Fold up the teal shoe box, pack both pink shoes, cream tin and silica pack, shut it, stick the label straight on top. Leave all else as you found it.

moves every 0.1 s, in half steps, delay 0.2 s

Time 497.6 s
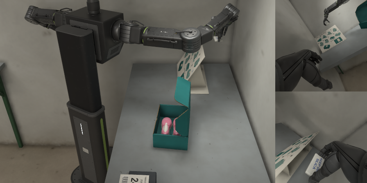C532 R606665650488599503509498600055t512494604i518561605m503562605r490561602l477558592e556639579 L430714717542589484409542492066t512500605i518422606m503422606r490421602l476420590e333641708

B491494469
B488491457
Rt501514502r500499500 B485489447
B483488438
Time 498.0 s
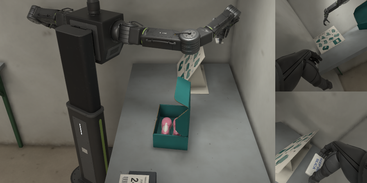C532 R606665640488599503513498599055t512494604i518561605m503562605r490561602l477558592e554639571 L434714716542589482409542496066t512500605i518422606m503422606r490421602l476420590e337641710

B481487431
B479486427
B479486426
B480486428
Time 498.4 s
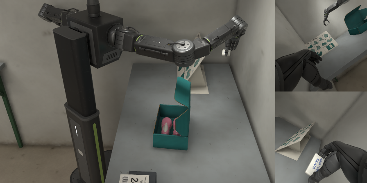C532 R607665598489599506531498595055t513494604i518561605m503562605r489561602l477558592e542639540 L451714704538589475410542513066t512500605i518422606m503422606r490421602l476420590e354641717

B481487433
B483489440
B486491450
B490492462
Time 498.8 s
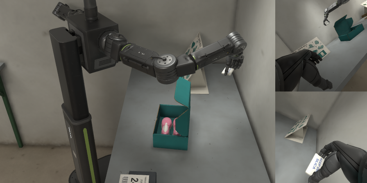C532 R596665550490599508551498586055t513494604i518561605m503562605r489561602l477558592e521639508 L467713687531589467415542532066t512500605i518422606m503422606r490421602l476420590e376641721

B493494475
B497497488
B499498492
Rt499514502i499492498r501499500 B499495484
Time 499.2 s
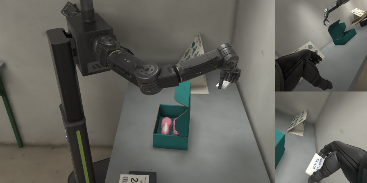C532 R586665525492599509561498579055t513494604i518561605m503562605r489561602l477558592e506639492 L474713676527589464420542542066t512500605i518422606m503422606r490421602l476420590e388641721

B497491470
B496486457
B495482446
B493479437
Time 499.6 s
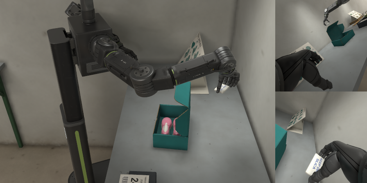C532 R582665515492599509565499576055t513494604i518561605m503562605r490561602l477558592e500639485 L479714673525589462422542546066t512500605i518422606m503422606r490421602l476420590e395641721

B492477431
B492477427
B492477426
B493477428
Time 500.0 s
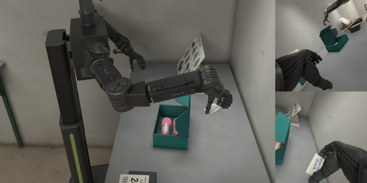C532 R564665477494599511578498562055t512494604i517561605m503562605r490561602l477558592e479639464 L492714651518589458432542560066t512500605i518422606m503422606r490421602l476420590e418641715

B493478433
R499498502 B494480440
B495484450
B496488461
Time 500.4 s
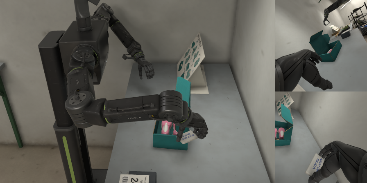C532 R535665439496599512590498544055t512494604i517561605m503562605r490561602l477558592e449639445 L503714625508589456447542574066t512500605i518422606m503422606r490421602l476420590e445641703

B497492474
B499496488
hold
hold
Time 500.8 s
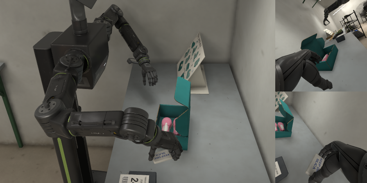C532 R515665421498599512595498532055t512494604i517561605m503562605r490561602l477558592e431639438 L506713609503589455456542580066t512500605i518422606m503422606r490421602l476420590e458641694

hold
hold
hold
R503510542498496503500
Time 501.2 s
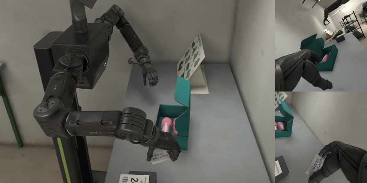C532 R515665421498599512595498532055t512494604i517561605m503562605r490561602l477558592e430639437 L506714609503589455457542580066t512500605i518422606m503422606r490421602l476420590e459641694

R509520587495492506500
R512530620494488508500
R508532627495488506500
R502532625498488506500
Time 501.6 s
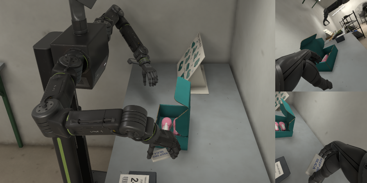C532 R516667426496599511594500534055t512494604i517561605m503562605r490561602l477558592e429639437 L506713608503589455457542580066t512500605i518422606m503422606r490421602l476420590e458641694

R495534622499490504500
R488536621500490503500
R480540621502492501500
R476542620503494500500
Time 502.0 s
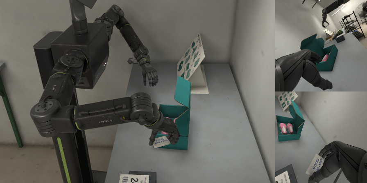C532 R517673448491599507591505540055t512494604i517561605m503562605r490561602l477558592e427640437 L506714609503589455457542580066t512500605i518422606m503422606r490421602l476420590e458641694

R472542619504496498500
R470544618506498495500
R470546615506498492500
R470548615506500492500
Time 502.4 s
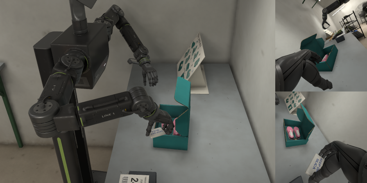C532 R513680469491599507590505544055t512494604i517561605m503562605r490561602l477558592e425640437 L506714609503589455457542580066t512500605i518422606m503422606r490421602l476420590e458641694

R475550615506502492500
R482552615506504489500
R490554615507506488500e549540505
R498554614505508486500e565550510
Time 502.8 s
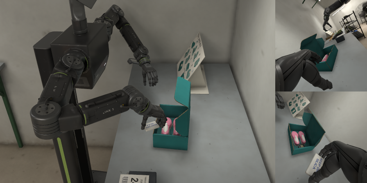C532 R509689490495599509590500543055t512494604i517561605m503562605r490561602l477558592e426642437 L506714609503589455457542580066t512500605i518422606m503422606r490421602l476420590e458641694

R508552612504510488500
R518552612503512487500
R527552609503514487500
R536554608501514486500
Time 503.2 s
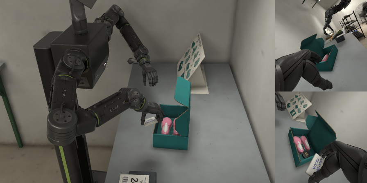C532 R509699510503599512592493539055t512494604i517561605m503562605r490561602l477558592e437651439 L506714609503589455456542580066t512500605i518422606m503422606r490421602l476420590e459641694

R542554606500516487500
R546552604498516486500e589596588
R550552599497516488500t501514502i500493499r499499500e581586595
R552550593497514490500e570574596
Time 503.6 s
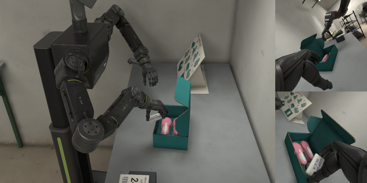C532 R516709530511599512594486531055t512494604i517561605m503562605r490561602l477558592e455669449 L506714609503589455457542580066t512500605i518422606m503422606r490421602l476420590e458641694

R554548581499514494500e558560592
R556544555500510507500
R557546528503506520500
R548560507504504528500
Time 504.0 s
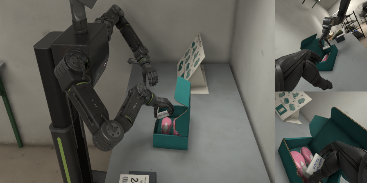C532 R526718547518598510595481523055t513494604i518562605m503562605r489561602l477558592e468683466 L506714609503589455457542580066t512500605i518422606m503422606r490421602l476420590e458641694

R534574496505502529500
R518572493504500521500t499514502r501498500
R505558494
R498538496
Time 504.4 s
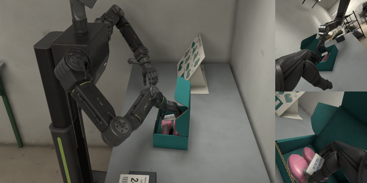C532 R534728551504599512598494520055t513494604i518562605m503562605r489561602l477558592e474685473 L506714609503589455456542580066t512500605i518422606m503422606r490421602l476420590e458641694

R497524498
hold
hold
hold
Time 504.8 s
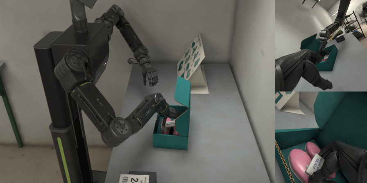C532 R535737550499599513598498520055t513494604i518562605m503562605r490561602l477558592e473687475 L506714609503589455457542580066t512500605i518422606m503422606r490421602l476420590e458641694

Rt499510502i500494499m500497499
Rt500503501i500498500m500499500r500499500
R498498499t500499500i500501500m500501500r500501500
R498494499i500502500m500502500r500502500l500502500
R498482499t500499500i500502500m500503500r500503500l500503500e508488496
R497464498500500497500t500499500i500503500m500503500r500503500l500504500
